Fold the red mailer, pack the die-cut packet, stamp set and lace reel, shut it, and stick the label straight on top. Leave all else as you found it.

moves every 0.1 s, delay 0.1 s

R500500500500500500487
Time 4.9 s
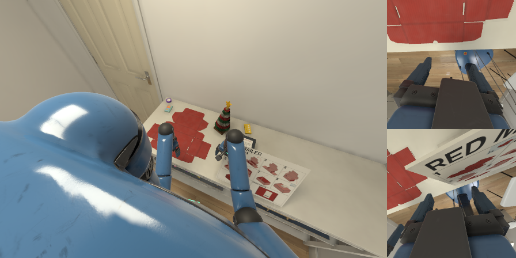C554 R541680328500600500580500440094e544643251 L461689345500600500580500440094e459654268

R503507488503500498500
R508519470507499496473
R511528458509498494500
R512529455509498494471
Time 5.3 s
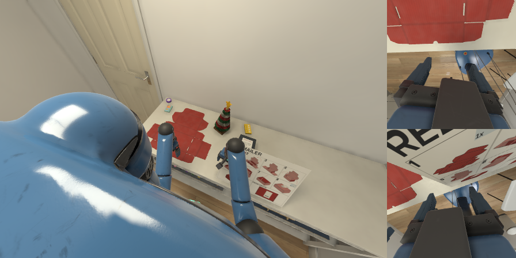C554 R544686319504600507581501441076e544648241 L461689344500600500580500440094e460654268

R512529455509498494500
R512528457509498493486
R512528457509498493500
R512529457510498494486
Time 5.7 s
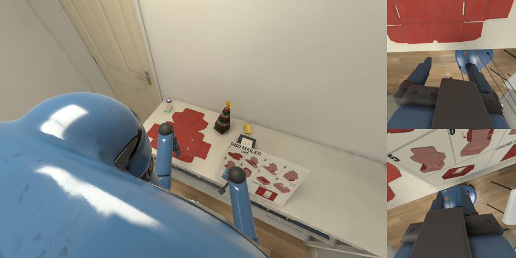C554 R549699301514597521582501443041e545654213 L461689345500600500580500440094e459654269

R512529457510498494500
R512528456509498493486
R511527456509498493500
R511528457510498494486
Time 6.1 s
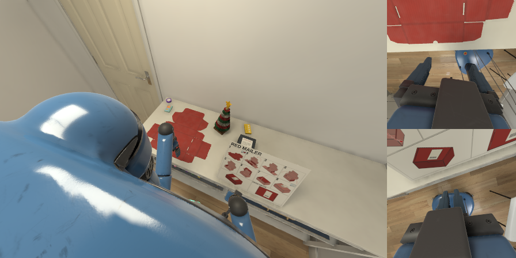C554 R554712281522591535584500446014e548651184 L461689345500600500580500440094e459654269

R512528457510498494500
R511528457509498494500
R507520469507499496500
R503508487
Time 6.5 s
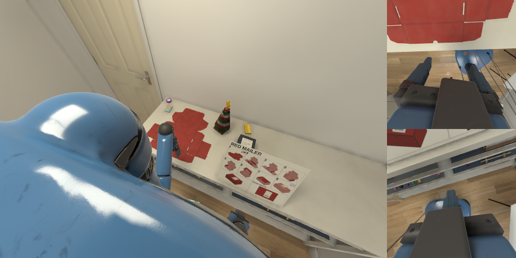C554 R559724262529583547586500449000e551642164 L461689345500600500580500440094e459654269

R501501498501500499500
hold
hold
hold
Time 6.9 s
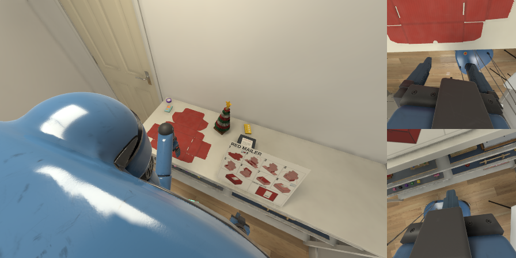C554 R560725260530582549586500449000e553641161 L461689345500600500580500440094e459654268

B500501500
B500505501
B499511501
B499517502
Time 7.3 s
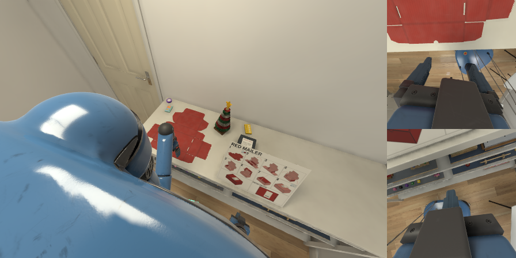C553 R559725261529582550586500449000e552641162 L460689345500600500580500440094e458654269

B499522503
B499527504
B498532504
B498536504
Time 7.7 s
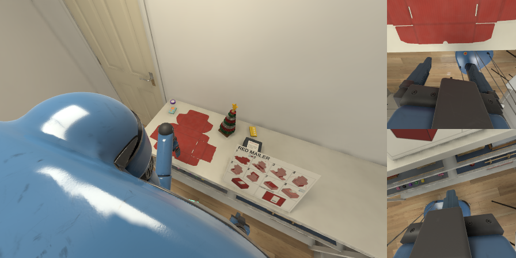C554 R559725261529582549586500449000e554641160 L461689345500600500580500440094e461654268

B498540505
B497543505
B497547506
B497550506
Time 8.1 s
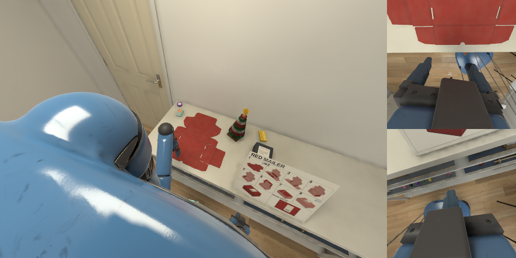C554 R559725261529582549586500449000e554641160 L461689345500600500580500440094e461654267

B497552506
B497553506
B497555507
B497556507
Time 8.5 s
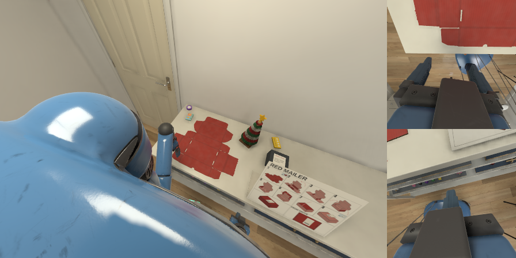C554 R560725261530582549586500449000e553641161 L461689345500600500580500440094e459654268

B497556507
B497555507
B497554507
B497553507
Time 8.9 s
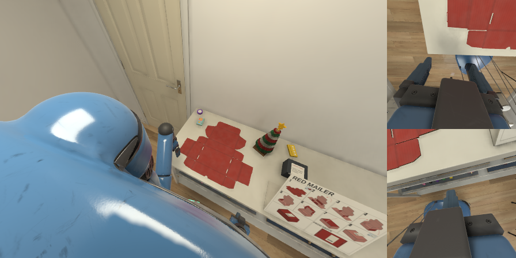C554 R560725261530582549586500449000e555641159 L461689345500600500580500440094e462654267

B497551506
B497549506
B497546506
B497543505
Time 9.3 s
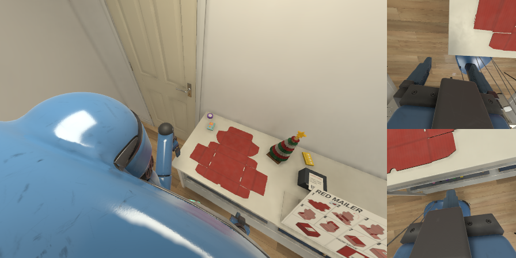C554 R560725260530582549586500449000e555641159 L461689345500600500580500440094e462654267

B498539504
B498534504
B498529504
B499525504
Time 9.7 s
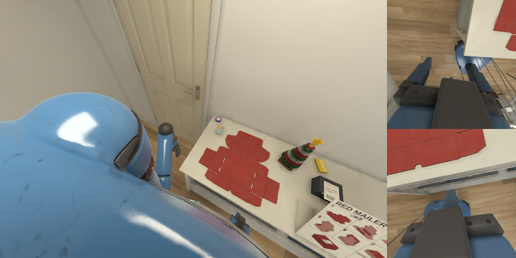C554 R560725260530582549586500449000e555641160 L461689345500600500580500440094e462654267

R501500499 B499520503
B499515502
B499510501
hold
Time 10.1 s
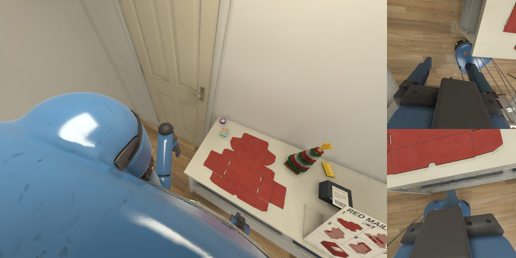C554 R560725260530582549586500449000e554641160 L461689345500600500580500440094e460654268

hold
hold
hold
hold
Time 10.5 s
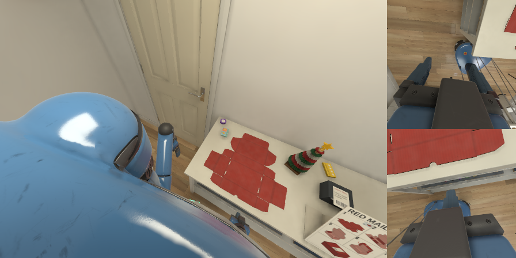C554 R559725261530582549586500449000e553641161 L461689345500600500580500440094e459654269

hold
R498499499 L524501504502498489475
R499499497 L549500507505496479460
R500500497 L559499506506496476460
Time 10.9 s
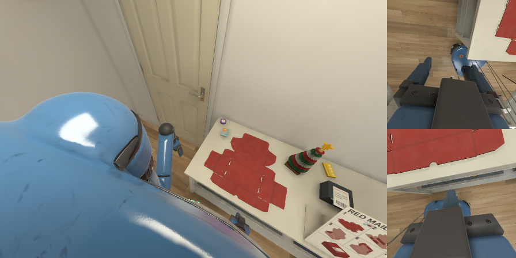C554 R560724260530582549586500449000e554641161 L469689346511599502581492441094e460654268

L561499505506496477460
L561503501503497480460
L560508496500498484460
L557512491498500490471
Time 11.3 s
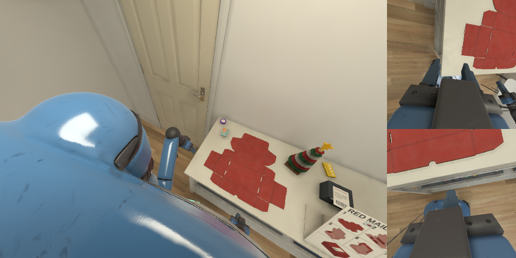C554 R559725260530582549586500449000e554640161 L494690347540591509578471444047e458654265

L554514487497501494482
L554516486496501496500
L555516485495502497495
L554516485495502497500
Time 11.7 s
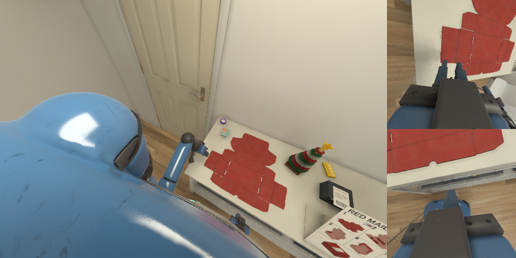C554 R559725260530582549586500449000e554640161 L522698341548588503574461445017e457654268

L554516485495502497496
L554516485495502497500
L554516485496502497496
L554516485496502497500
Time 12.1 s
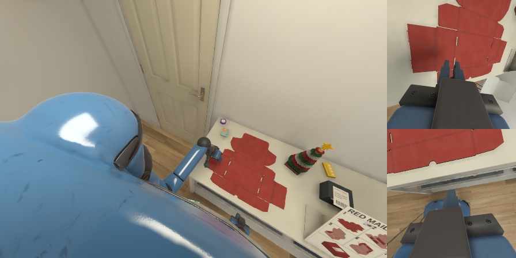C554 R559725260530582549586500449000e554640161 L542704335551586496572455446008e460654274

L554515484495502497500
L554515484495502497500
L554516485495502497492
L554516485495502497500
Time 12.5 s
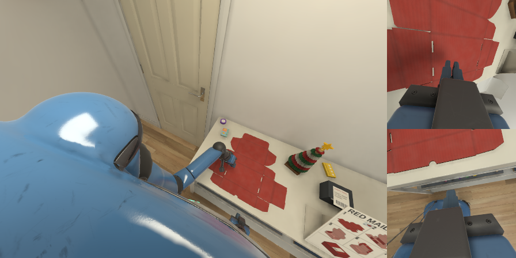C554 R559725260530582549586500449000e554640161 L566711328554584488568449448001e471653283

L550514486496502497500
L531508491497501498500
L510502497
hold
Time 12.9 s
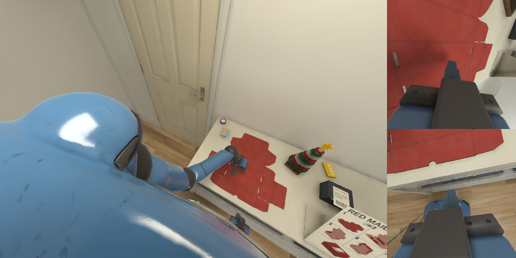C554 R559725260529582549586500449000e553640160 L582717323556581483566444449000e484649290

hold
hold
hold
L501500500
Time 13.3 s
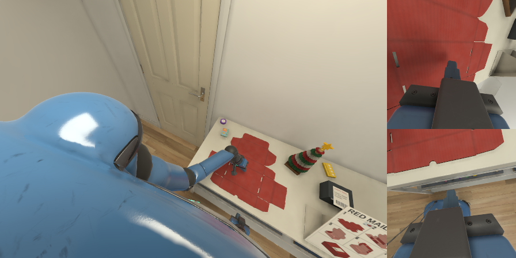C554 R559725260530582549586500449000e554640161 L582716323556581483565444449000e485649290

L502500500
L501500500
hold
hold
L500513500
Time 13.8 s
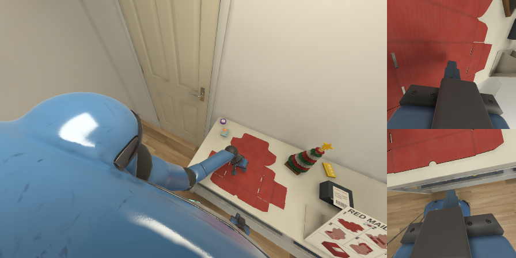C554 R559725260530582549586500449000e554640161 L583716323556581483565444449000e485649290

R500501500 L501525500
L501525500
R501501501 L500518500
L491510494
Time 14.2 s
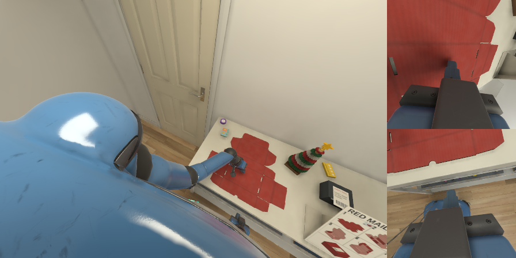C554 R559725260530582549586500449000e553640161 L583725323556581483565444450000e489647293

R500501500 L482506487
R500501500 L476506483500499501500
L475506482
R500500501 L475507481
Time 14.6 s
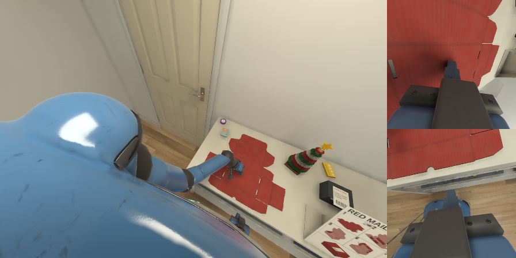C554 R559726260530582549586500449000e553641161 L578726320558580484565443450000e482650288

R501501501 L477507482
L484509487
L491511493
R500500501500499500500
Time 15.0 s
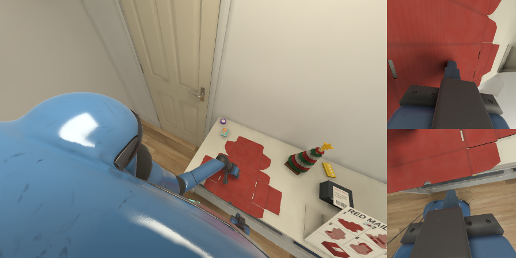C554 R560726260530582549586500449000e553641161 L571726315558580485565443450000e474653283

hold
hold
hold
R506508506
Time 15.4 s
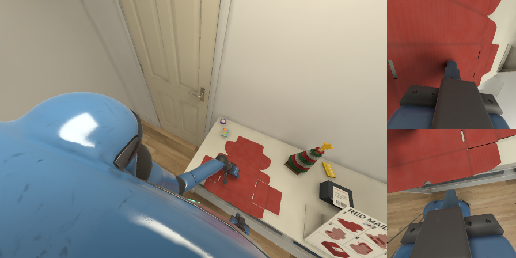C554 R560726260529582550586500449000e552641161 L571726315559580484565442450000e474653283

R512516511499499500500
R514518514500498500500
R513515513500498500500
R508500508498499501500
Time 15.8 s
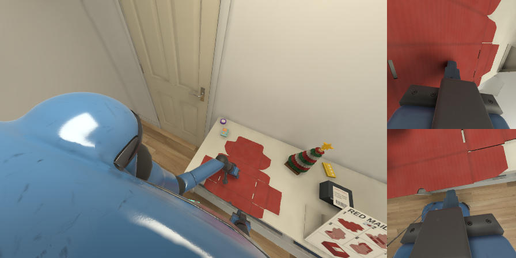C554 R565732265528582550587500451000e544644166 L571726315559580484565442450000e474653283

R503485503497499502500
R502478502496500502500
R504475506495500503500
R506473512494500504500
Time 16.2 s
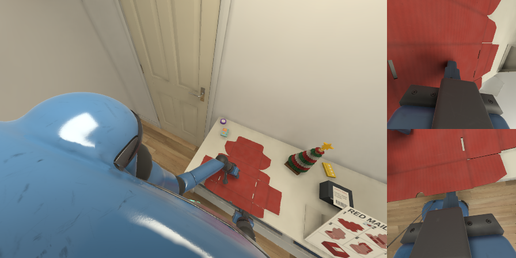C554 R566727266525585545588500452000e539644168 L571726315559580484565442450000e474653283

R509473518493500503500
R511477523493500503500
R513482525493500504500
R514487526493500504500
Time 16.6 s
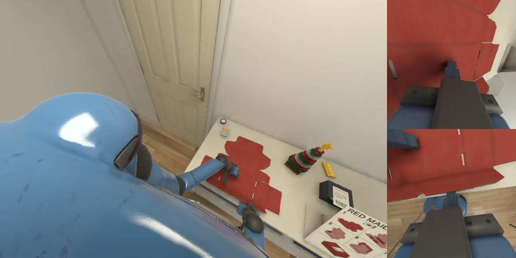C554 R570717273520591536588500452000e537647175 L571726315559580485565443450000e474653283

R514493526493500504500
R513499526492500504500
R513503524491501505500
R511506521492501504500
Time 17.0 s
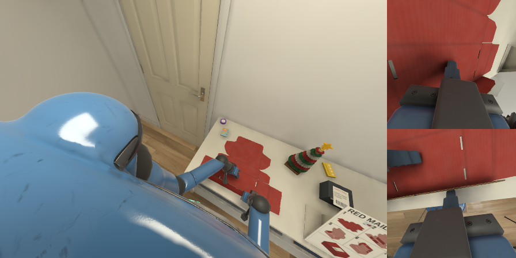C554 R575715283514596525588500452000e540652191 L571726315559580485565443450000e474653283

R509508517494500503500
R506507510496500502500
R503504506498500501500
R502502503
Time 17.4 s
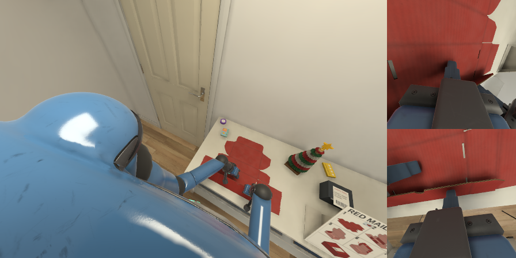C554 R578717288509598517588500452000e544654204 L571726315559580484565442450000e474653283

hold
hold
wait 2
R500500499
R495495485505501497500
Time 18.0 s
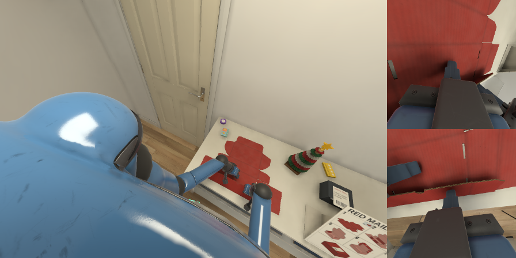C554 R578717289509598517588500452000e544654205 L571726315559580484565442450000e474653283

R491491468509501495500
R496497456505500497500
R507505454498500500500
R517513459491500504500
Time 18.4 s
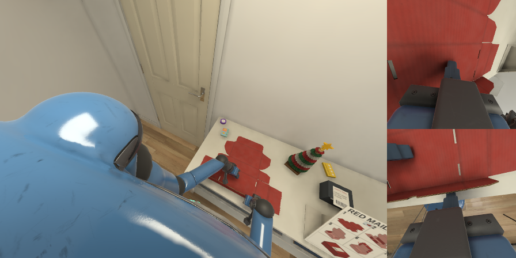C554 R577716275513596524588500452000e538652190 L571726315559580484565442450000e474653283

R523518466487500507500 L495511496
R527520473485501508500
R528519481485501507500
R527512505490500504500
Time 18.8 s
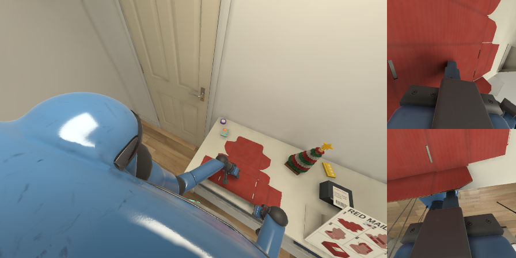C554 R587723260503600506588500452000e535652194 L571726315558580484565442450000e474653283

R525504530
R522500537499500500500
R517499533
R508499534
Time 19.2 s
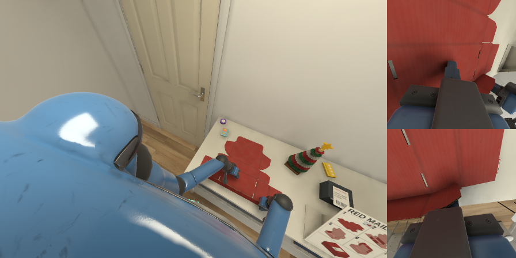C554 R597725271500600500588500452000e546654209 L571726315558580484565443450000e474653283

R499499538
R488499535
R479499528
R474498519
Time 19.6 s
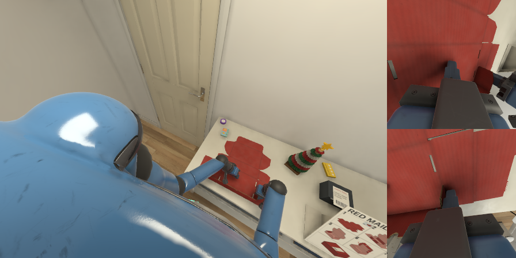C554 R595725286501600500588499452000e552653219 L571726315558580484565443450000e474653283

R471498510
R466499497
R463500487
R476499489
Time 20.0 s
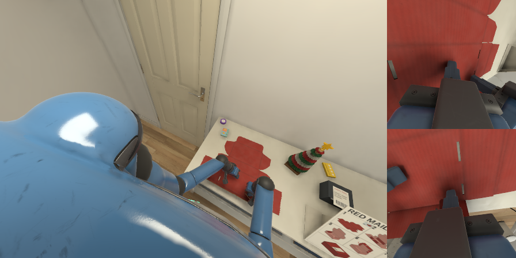C554 R581724288501600500588499452000e550654217 L571726315558580484565442450000e474653283

hold
R500502499
hold
hold
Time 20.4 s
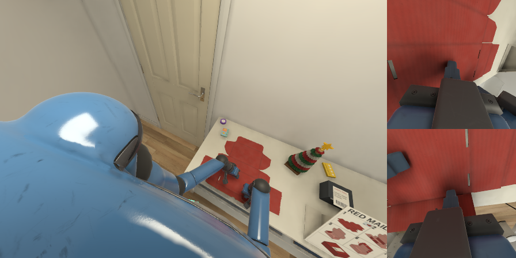C554 R577724286501600500588499452000e547654212 L571726315558580484565442450000e474653283

R504501500
R522501505
R542501511
R552500508
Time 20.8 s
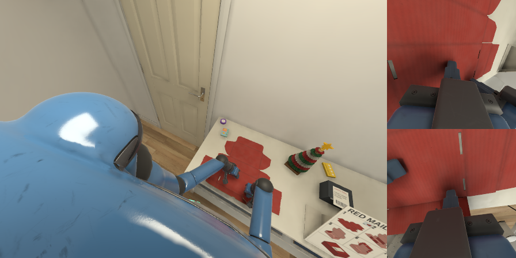C554 R586724288500600500588500452000e551654218 L571726315558580484565442450000e474653283

R553499502
R552499506
R550499514
R548499524
